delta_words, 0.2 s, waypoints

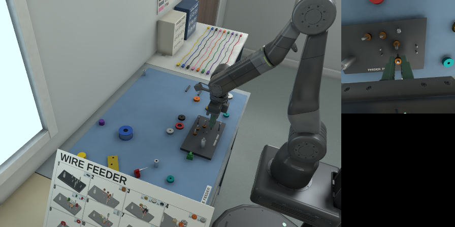R 225 780 887, -1 100 0, 39 1 92, 13. Base. Camera 1688, 4 64 77, 100 -7 0

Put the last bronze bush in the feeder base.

R down 4 tipaway 0 close 7 B500500500
